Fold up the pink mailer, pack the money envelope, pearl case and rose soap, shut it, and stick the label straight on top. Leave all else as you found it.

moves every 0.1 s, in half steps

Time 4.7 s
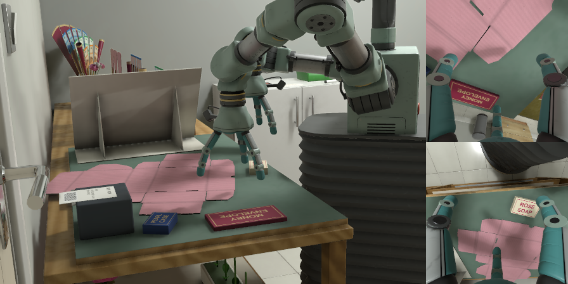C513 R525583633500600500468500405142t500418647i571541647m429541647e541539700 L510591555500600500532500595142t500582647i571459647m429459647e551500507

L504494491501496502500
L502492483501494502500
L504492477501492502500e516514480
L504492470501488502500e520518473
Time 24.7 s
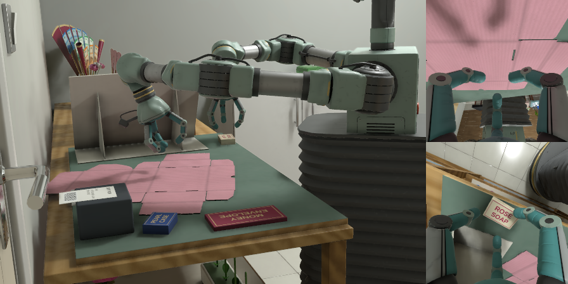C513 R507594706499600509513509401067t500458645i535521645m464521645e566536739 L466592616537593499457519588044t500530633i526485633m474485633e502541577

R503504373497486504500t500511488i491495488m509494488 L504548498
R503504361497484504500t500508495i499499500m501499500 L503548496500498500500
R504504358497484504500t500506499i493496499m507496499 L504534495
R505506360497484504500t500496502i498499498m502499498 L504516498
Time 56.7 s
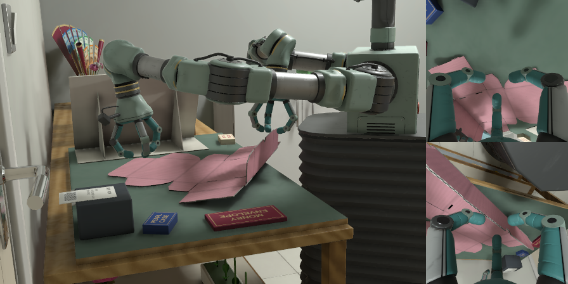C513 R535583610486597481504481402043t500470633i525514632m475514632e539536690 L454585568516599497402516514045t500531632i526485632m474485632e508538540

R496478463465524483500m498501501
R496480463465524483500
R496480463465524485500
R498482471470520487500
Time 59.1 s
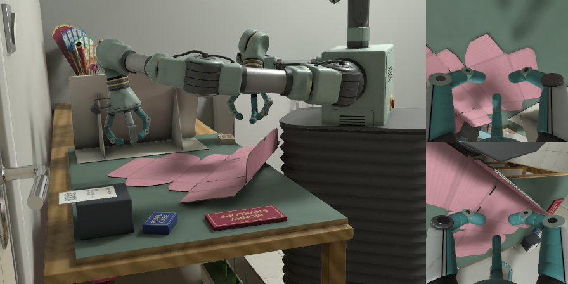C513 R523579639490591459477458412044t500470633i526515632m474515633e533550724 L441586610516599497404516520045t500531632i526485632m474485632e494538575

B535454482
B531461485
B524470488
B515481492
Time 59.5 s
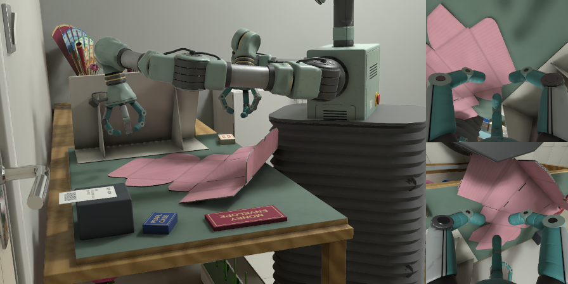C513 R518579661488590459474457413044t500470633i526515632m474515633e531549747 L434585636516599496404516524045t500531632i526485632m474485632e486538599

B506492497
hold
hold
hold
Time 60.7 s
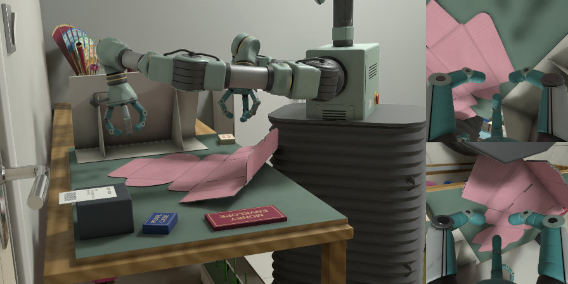C513 R518585662488591460473458413044t500470633i526515632m474515633e531552751 L435586638515599496405515526045t500531632i526485632m474485632e485539602

R508594502 L518508520500508504500
R507596501500504500500 L518510520502508504500
R507592501 L517508518502506504500
R505574502 L512504514502504504500
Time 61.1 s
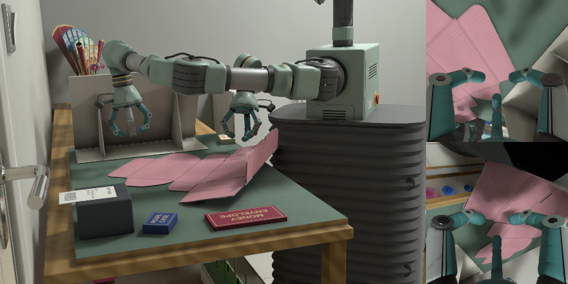C513 R518601662488591460472458414044t500470633i526515632m474515633e533564752 L437588641512599496406513530045t500531632i526485632m474485632e485541600

R505554502
R503538501
R503528501
R503520501
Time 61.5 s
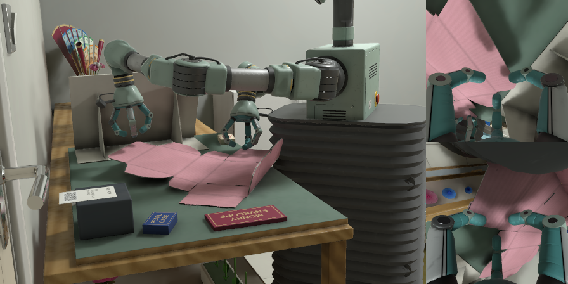C513 R519606662487591461471459414043t500472631i526515632m474515633e534569753 L438588642511599496406512531045t500531632i526485632m474485632e485541600

Rt500498501
Rt500496502
R501516497496500502500t500495503
Rt500494504 L503498501
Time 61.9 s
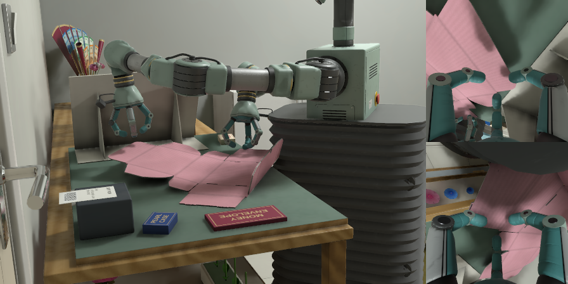C513 R519606662488592463471460413042t500473630i526515632m474515633e533568752 L438588641512599496406512531045t500531632i526485632m474485632e485542600

hold
Rt500493504
Rt500493504 L498510501497500495500
Rt500492504 L492532502495500487500
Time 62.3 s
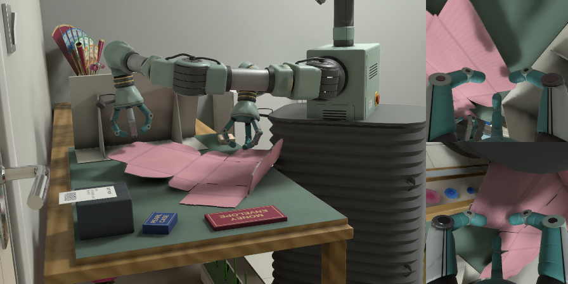C513 R519606662487592463471461413043t500472631i526515632m474515633e533568751 L438589641512599496406512531045t500531632i526485632m474485632e485542600

Rt500492504 L489554504493500479500
Rt500492504 L487566505492500473500
Rt500491504 L490556503492500477500
L496534502
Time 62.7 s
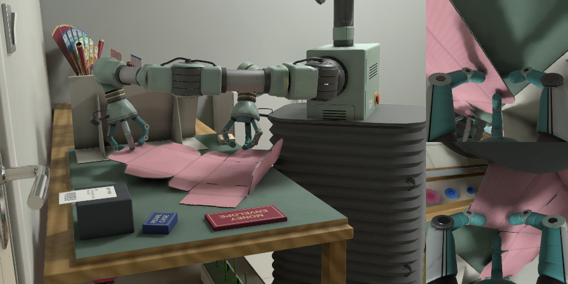C513 R519606662487592463471461413043t500472632i526515632m474515633e533567751 L436599642527596492409528530045t500531632i526485632m474485632e482544612

Rt500491505 L506514499496500493500
Rt500490505 L520504496497500495500
L532504492498500492500
L537504489497500490500
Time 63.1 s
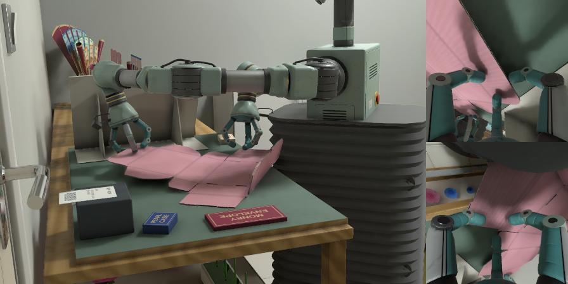C513 R519606662487592463471461412044t500471633i526515632m474515633e533567751 L439601641530595490410532529045t500531632i526485632m474485632e482545613

L535506490500500500500
Rt500491503 L527506492506500519500
L522506495512500539500
Rt500491502 L518506495517500552500
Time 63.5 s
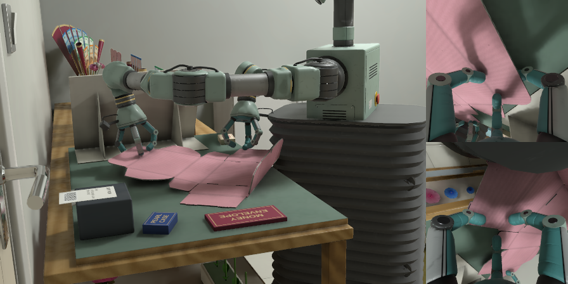C513 R519606662487592463471461413044t500471633i526515632m474515633e533567751 L442602639519598493407521531045t500532633i526485632m474485632e484548601

L517506498520500557500
L517506498521500559500t500497499e547562394
Rt500492503 L518506499519500560500e550560404
L520508498519500560500t500495498i500499502m499500502
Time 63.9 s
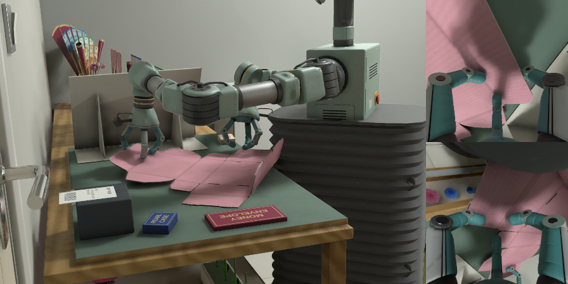C513 R519606662487592463471461413044t500470632i526515632m474515633e533567751 L443604639486599504406486531046t500534634i526486631m475485631e491557583

Rt500493503 L520510498519500560500t500494498
L520512498519500560500i501498502
L520512498520502562500t500493497i501498502m498499502
Rt500493503 L518514499520502562500
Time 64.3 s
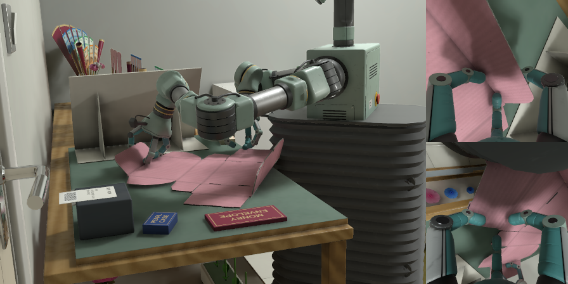C513 R519606662487592463472461413044t500471631i526515632m474515633e533567751 L445605638454588514417452527045t500532634i526485633m475485633e500564569

Rt500494503 L518512499518502554500
L514508501513502536500t500494496m498499501
Lt500494497
Lt500494497m499500500
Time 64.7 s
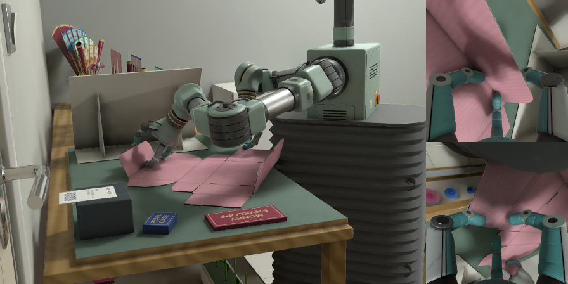C513 R519606662487592463472461412043t500471631i526515632m474515633e533567751 L446606638438576520428434523046t500530633i526484633m473484634e508567561

Rt500494503 L505502504m500500499
Lt500495497i500500501
Rt500495503 Lm501500499
Li500501500e496490502
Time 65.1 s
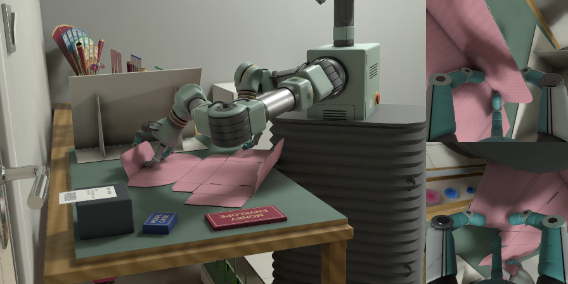C513 R519606662487592463471461412043t500471631i526515632m474515633e533567751 L446606638437575520428434523045t500530632i527484633m474484633e508567561

Le496480500
Le495468498
Li499501500e495464498
Lt500496498e494466501
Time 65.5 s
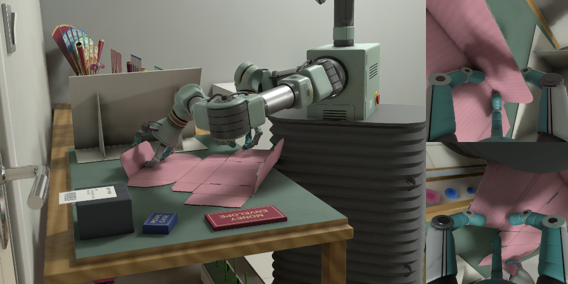C513 R519606662487592463471461412043t500472631i526515632m474515633e533567752 L446606638437575520428434523045t500529632i527484633m474484632e508562561

Le494464501
Li499502500e493466504
Lt500497498e493464504
Le496466500
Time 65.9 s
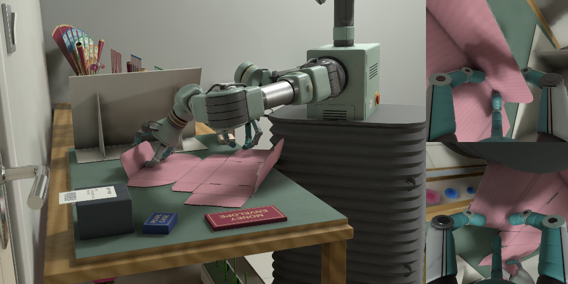C513 R519606662487592463471461412043t500472631i526515632m474515633e533567752 L446606638438575521428434523045t500530632i527485633m474484632e507557561

Le493464504
Li498501499e493466504
Rt500495503e509526509 Le494464506
Le495466507
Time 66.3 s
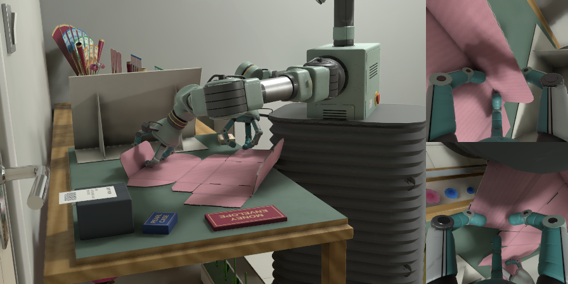C513 R519606662487592463471461413043t500472631i526515632m474515633e533567752 L446606639438575521428434523044t500530632i526486632m474485632e506551561

L499500507
R500518500 L494498519e480478525
L497474520494502489500t500497499
L503436510489502476500
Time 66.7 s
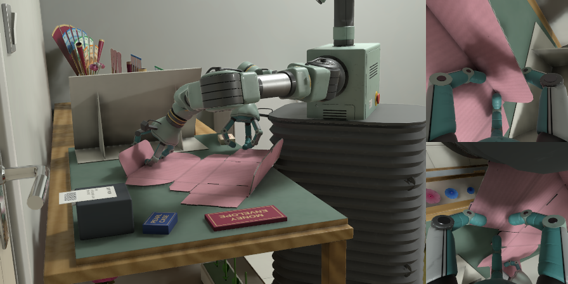C513 R519606662487592463471461412043t500472631i526515632m474515633e533567752 L446605641440577520426437524043t500529632i525486632m474485632e504546564

L514406497486504462500i500499500
L526392490485504456500i501499501
L538392486482504451500
L547390486481502449500t500499500
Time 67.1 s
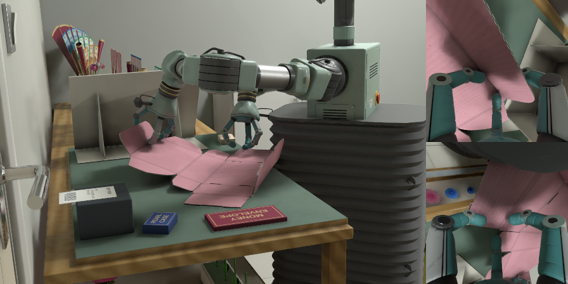C513 R519606662487592463471461412043t500472631i526515632m474515633e533567752 L450589639461591513414459530043t500528632i526485633m474485632e503537566

L558390484483500448500
L564392483484500450500t500500501e499420535
L571396479484500454500
L574402477486500458500t500501500
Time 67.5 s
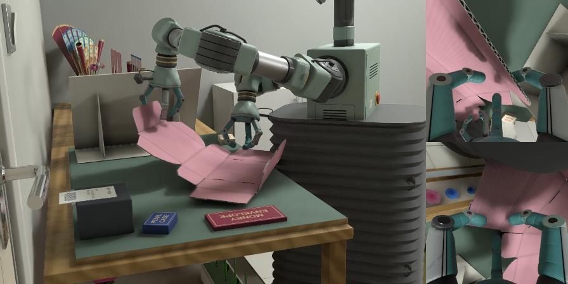C513 R519606662487592463471461412042t500472631i526515632m474515633e533567751 L461572635487599505406487533043t500529633i526485633m474485632e503524572

Rt500494504 L580408474486500462500
R499518498 L583416473488500466500
L588424470487500468500
L593432469489500472500
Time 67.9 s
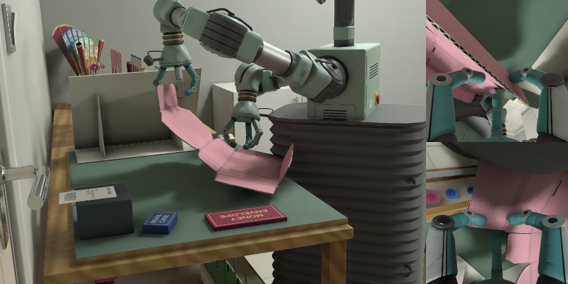C513 R519606662487592463471461412042t500472631i526515632m474515633e533567751 L475558630507600498406507533044t500530633i526485633m474485632e506515573

L597440469490500474500
L601448467491500475500t500499500
Rt500493504 L606456464491500475500
L609464462491500475500
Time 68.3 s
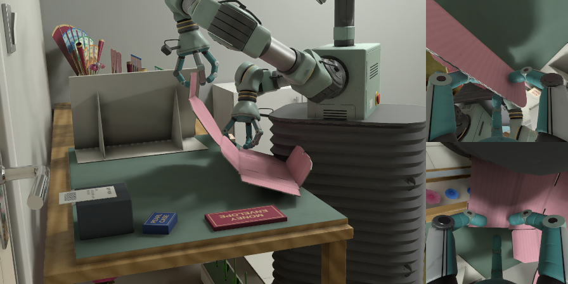C513 R519606662487592463471461413042t500473630i526515632m474515633e533567751 L492550624520598493408522532044t500530633i526485633m474485632e511510569

L612474463491500475500
L612484463491500475500t500499500
L612496463492500477500
L614506462493500479500
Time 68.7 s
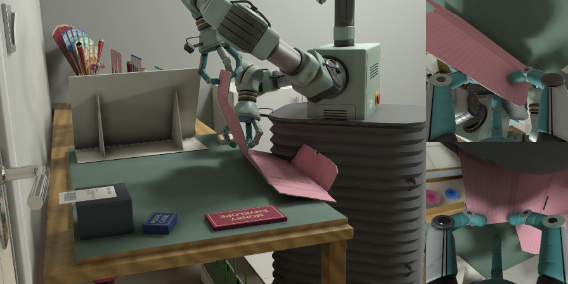C513 R519606662487592463471461413043t500472631i526515632m474515633e533568751 L511547618532594489411534530046t500532633i525483633m474485632e517511563

L612518463494500481500
L612528463494502481500i502503499
L610540464494502481500t500496500e518556458
L609550462495502482500
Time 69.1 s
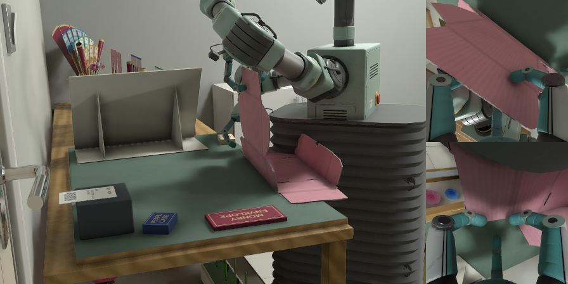C513 R519607662487592463471461413042t500472631i526515632m474515633e533567751 L529551612541590485415544529045t500532633i525483632m474485632e520518557

L569548476i503504500
Rt500492504 L510536497501502497500t500497500
L454526516505500504500i502503500
L424520528504500507500t500499501
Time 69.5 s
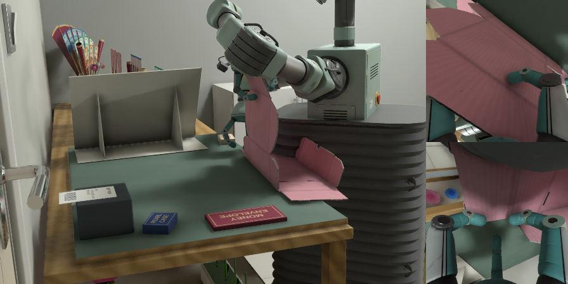C513 R519606662487592463471461412043t500472632i526515632m474515633e533567751 L531557610542590485415545529044t500529633i528486632m474485632e521524554

Rt500493503 L417522532504500507500t500500501i500501501
L417526532
L429534528t500501500i499499500
L442546523501502502500i499498500
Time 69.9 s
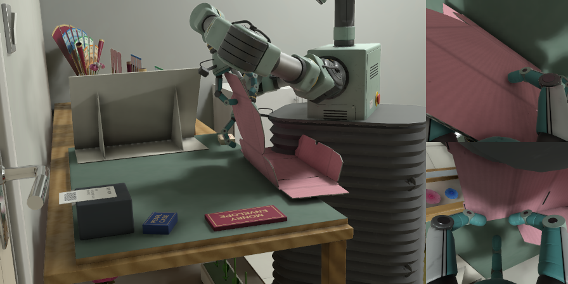C513 R519606662487592463471461412043t500472631i526515632m474515633e533567751 L518561615540591487414542529044t500529634i527486633m474485632e517522558

L457562517501502506500i499498500
L470582512501502511500t500501499
L480598509501502513500
L482598510502502515500
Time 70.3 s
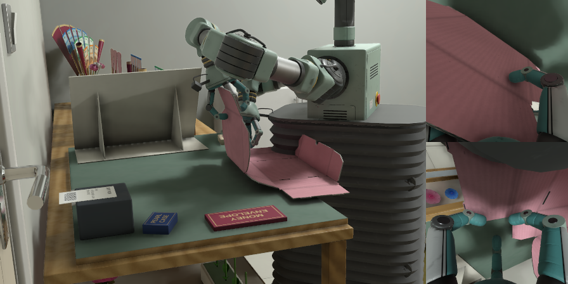C513 R519606662487592463471461412043t500472631i526515632m474515633e533567751 L513573617534593490412536530045t500531633i527484633m474485632e514527558

L481594511502502515500
L475592514502502515500
L469590515503502514500
L465608515503504514500i500506500
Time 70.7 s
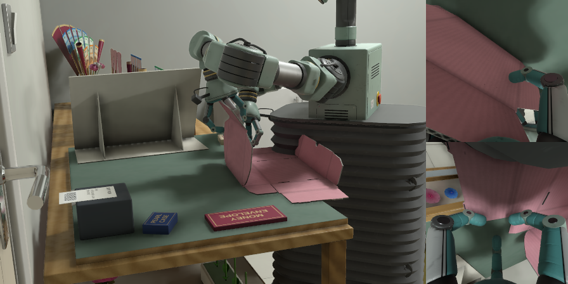C513 R519606662487592463472461412043t500472631i526515632m474515633e533568751 L510582618527596493408528529052t500531633i524467632m474485632e514532556

R498500501500500500500t500494503 L496502500500500500500i500518501
Li500524501
Rt500494503 L499494498502506499500i499527500
Li499530499
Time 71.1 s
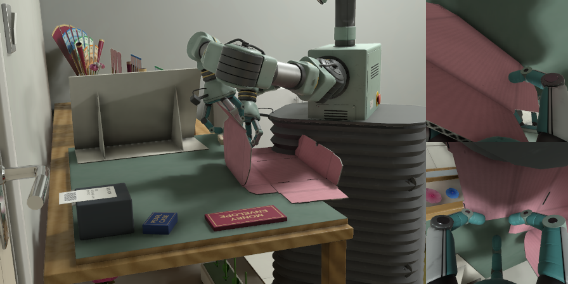C513 R519606662487593465471462412045t500469633i526515632m474515633e533567751 L509581618528596493408528526050t500530633i526470633m474485632e514532556

Li498531498
R499502503 Li496522496
Li497520496
Rt500497502
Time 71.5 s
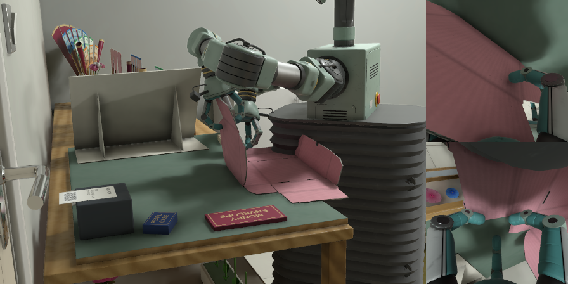C513 R519606662487592464471462412045t500469633i526515632m474515633e533567751 L509579618527596494408527527042t500530633i526491632m474485632e515532556

L503518501
Li500509497
Rt500498501 Li500506497
Li500504498
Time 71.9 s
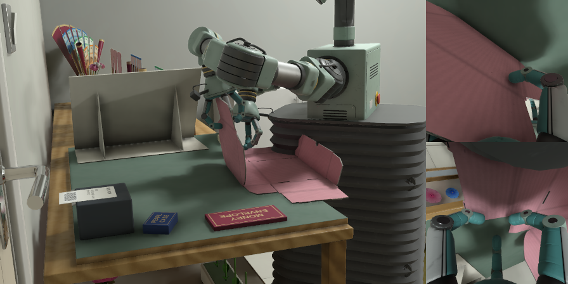C513 R519606662487592464471462412045t500469634i526515632m474515633e533567751 L509579619526597495408526528042t500530633i526496631m474485632e515532556

R500502500497500499500 Li500502498
R500504500 L502518499497496499500i501500499
R500506500 L498512501496484505500i501499499
R500508500t500499501 L496506502497470511500i501498500
L495500503497462515500i502497501
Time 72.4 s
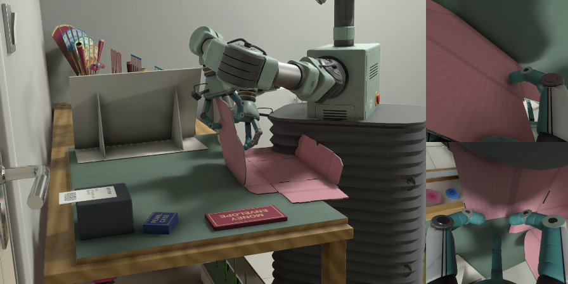C513 R519606662488592464471462412045t500469634i526515632m474515633e533567751 L509579619523597495405523521042t500530633i527494631m474485632e515532555

L494494506500460516500i501496501
L492488507499458519500i499493502
L490484508500458521500i499494501
L490482508500458521500i499495501
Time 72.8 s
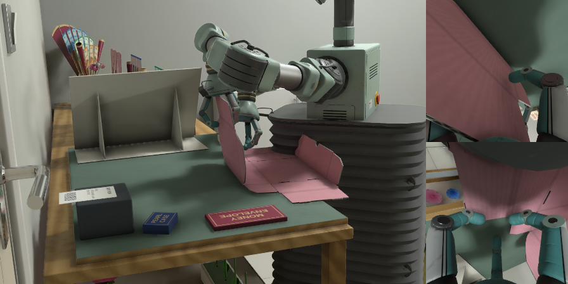C513 R519606662488593465471463412044t500470634i526515632m474515633e533567751 L507578620513599499401513498044t500530633i526487632m474485632e517533554

L488474507502464520500
L483458502500476516500
L479442500501488513500
L476430497499498510500e502462508
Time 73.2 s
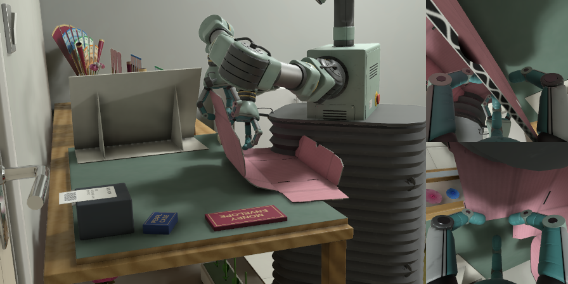C513 R519606662488593465471463412044t500470634i526515632m474515633e533567751 L504573620504600500402504482044t500530633i526485633m474485632e517531554

L476428497499500507500
L473426497498500505500
L473428497
L472428495
